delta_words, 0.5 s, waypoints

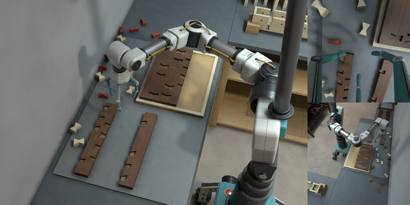R -111 1376 1133, 0 100 0, 81 0 -59, 96, tips 0 -55 199, 47 27 200, -48 27 200. Base. Camera 2259, 2 78 63, 100 -2 0

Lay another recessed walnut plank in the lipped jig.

R left 85 down 27 near 163 ccw 21 open 1t500500500i500500500m500500500 B500500500
